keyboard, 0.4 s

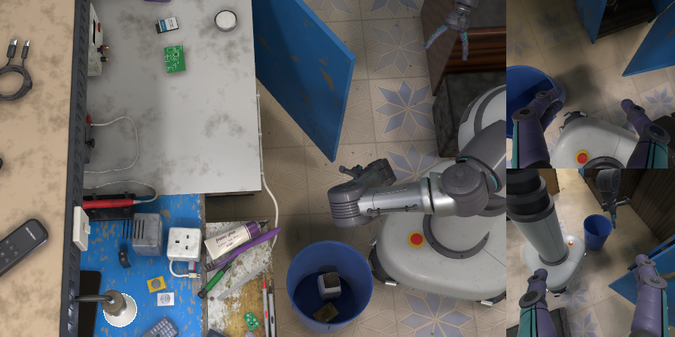R 433 1645 960, -31 62 -72, -95 -17 26, 83, tips 0 -50 96, 8 49 97, -8 49 97. L 202 1867 700, -36 91 21, 41 -5 91, 58, tips 0 37 96, 8 -33 97, -8 -33 97. Camera 2367, -2 93 37, 100 2 0

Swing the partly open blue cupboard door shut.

L> d23 r44 w81 i3 e6 j1 x13 thumb 0 -4 0 index 0 6 0 middle 0 6 0
